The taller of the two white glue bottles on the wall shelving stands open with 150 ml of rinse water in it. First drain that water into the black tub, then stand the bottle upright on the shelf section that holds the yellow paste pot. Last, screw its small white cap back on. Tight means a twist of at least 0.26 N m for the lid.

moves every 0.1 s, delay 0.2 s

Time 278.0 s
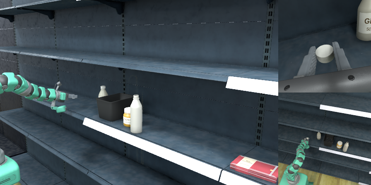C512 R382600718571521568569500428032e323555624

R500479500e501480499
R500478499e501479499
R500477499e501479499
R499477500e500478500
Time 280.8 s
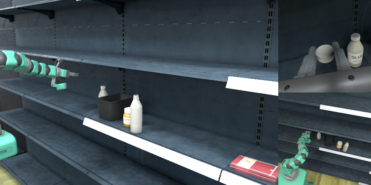C512 R390562709571520567569501427032e332532606

R533502458499501501500e500504472
R532501458499501501500e500501475
R532501458e500502476
R532501458500501500500e502501479
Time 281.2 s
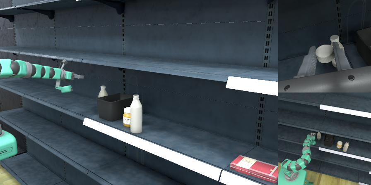C512 R404563692572521566568500427032e333536593

R532501457500502500500
R531502459
R532502459500502500500
R532503459
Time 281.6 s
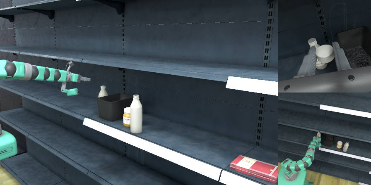C512 R418563675573522565567500426032e334536585

R530502461
R529502461500501499500
R529502461500502499500e509502490
R530503460e513495494
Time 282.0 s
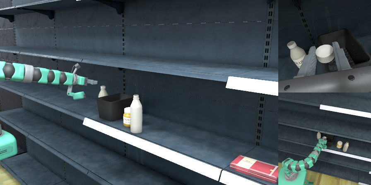C512 R432565658573521565566500425032e338538579

R532501459500502500500e516490497
R532500460e519489499
R532501460e522492500
R532501460500501499500
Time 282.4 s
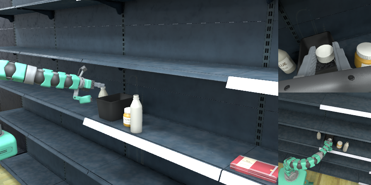C512 R446566641575521563564500424032e345534577

R532501459500502499500
R532500459
R531502461
R532502459500502499500
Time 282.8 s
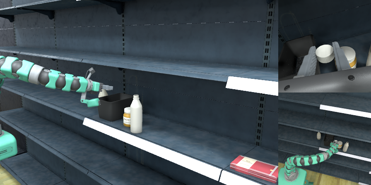C512 R460567624575521562564500423032e356535577

R532501459
R531501461
R528502466501502500500
R523501472
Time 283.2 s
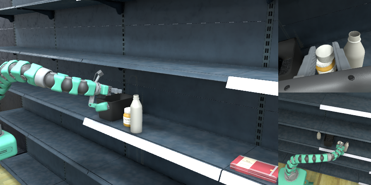C512 R474568607576521561563499422032e369541576

R515500481
R509501488
R504499493
hold
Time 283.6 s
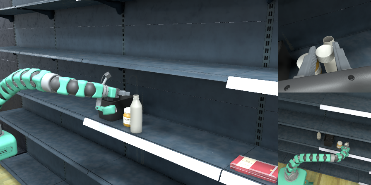C512 R483570596577521560562500421032e376549576

hold
hold
hold
hold
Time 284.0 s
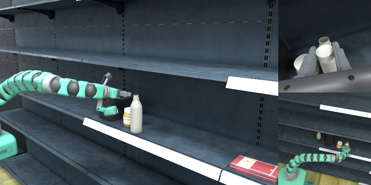C512 R484569595578520560561500421032e377549576

hold
hold
hold
hold
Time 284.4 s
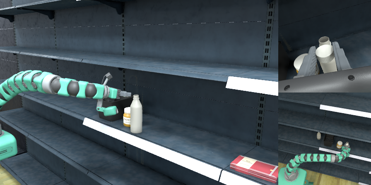C512 R484569595577521560561500421032e377549576

R503498503501500498500
R506498506503500496500
R511499511505500494500
R513499514506500492500
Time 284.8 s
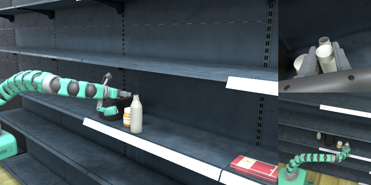C512 R484569596578519560561500421032e378551577

R514498513506500492500
R513496511505500493500
R512498510504500495500
R511500510503500496500
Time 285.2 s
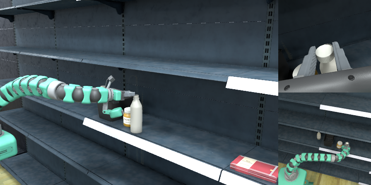C512 R490569601579506561561500421032e383560582

R508499508502500497500
R506499506502500498500
R504499504
R503499502
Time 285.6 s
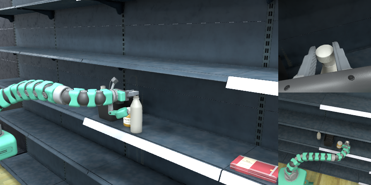C512 R495569604579499561561500421032e387566586

hold
R500499500
hold
hold
